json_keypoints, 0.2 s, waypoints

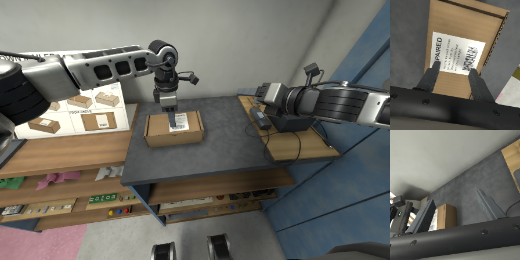R 475 -234 995, 84 36 -40, 12 -85 -52, 76. L 502 23 908, 0 0 -100, -100 -2 0, 53. Base. Camera 120 -10 1233, 69 -9 -72, -13 -99 0
{"right": {"points": [373.6, -276.7, 1043.0, 469.2, -192.8, 1020.1, 480.4, -274.2, 970.3]}, "left": {"points": [502.5, 22.7, 1027.9, 465.5, 22.4, 908.0, 538.7, 23.7, 907.8]}, "base": [0.0, 0.0, 0.000]}

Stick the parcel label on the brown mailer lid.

{"right": {"points": [387.5, -281.2, 1050.3, 485.7, -216.3, 996.9, 488.4, -309.8, 974.6]}, "left": {"points": [502.9, 22.8, 1017.6, 461.6, 22.3, 897.7, 543.5, 23.8, 897.5]}, "base": [-0.1, 0.0, 0.000]}
